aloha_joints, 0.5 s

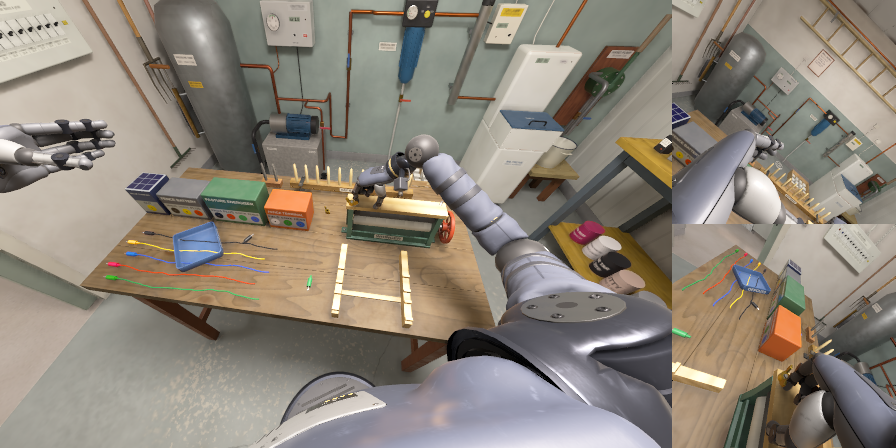R joints 30 47 -17 100 69 -78 -23, 542 -291 182, 1 0 -100, 70 71 0, 26, tips 15 20 124, 13 80 126, 6 43 74, -10 40 66, -21 39 59. L joints 37 48 -3 111 91 -60 66, 542 205 483, 6 -98 -20, -100 -7 3, 96, tips 15 12 123, 21 -106 124, 4 -106 125, -13 -107 122, -28 -104 102. Torso joints 798. Base. Camera 123 -28 665, 60 -23 -77, -36 -93 0
[0.640, 0.841, -0.048, 1.941, 1.590, -1.052, 1.161, 1.00, 0.015, 0.012, 0.123, 0.021, -0.106, 0.124, 0.004, -0.106, 0.125, -0.013, -0.107, 0.122, -0.028, -0.104, 0.102, 0.515, 0.824, -0.300, 1.749, 1.212, -1.363, -0.404, 0.27, 0.015, 0.020, 0.124, 0.013, 0.080, 0.126, 0.006, 0.043, 0.074, -0.010, 0.040, 0.066, -0.021, 0.039, 0.059, 0.798, 0.000, 0.000, 0.000]

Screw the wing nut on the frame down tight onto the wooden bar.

[0.643, 0.839, -0.052, 1.936, 1.588, -1.053, 1.159, 1.00, 0.015, 0.012, 0.123, 0.021, -0.106, 0.124, 0.004, -0.106, 0.125, -0.013, -0.107, 0.122, -0.028, -0.104, 0.102, 0.633, 0.735, -0.393, 1.645, 1.247, -1.418, -0.549, 0.22, 0.015, 0.020, 0.124, 0.015, 0.069, 0.125, 0.006, 0.043, 0.073, -0.010, 0.040, 0.066, -0.021, 0.039, 0.059, 0.798, 0.000, 0.000, -0.001]
